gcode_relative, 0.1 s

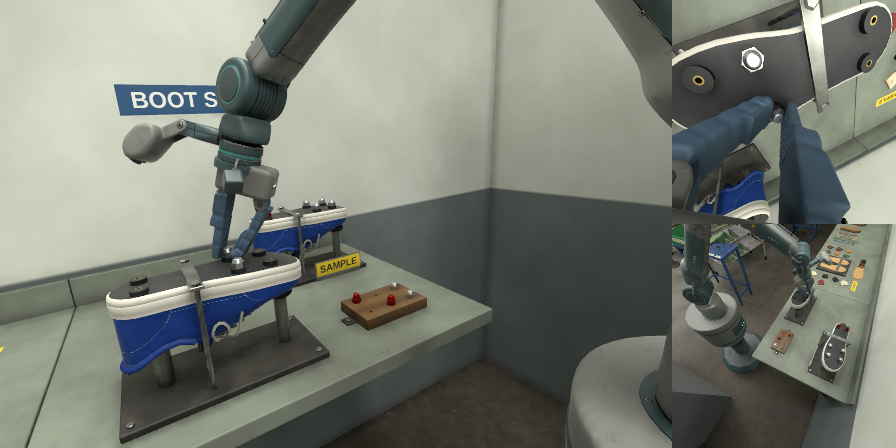R 612 219 188, 24 22 -95, 69 65 32, 15. Camera 88 420 353, 74 -63 -25, -66 -75 -7

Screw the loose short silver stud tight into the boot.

G91 G1 X1.1 Y-1.3 Z0.0 A-0.1 B0.0 C-9.1 S9.0
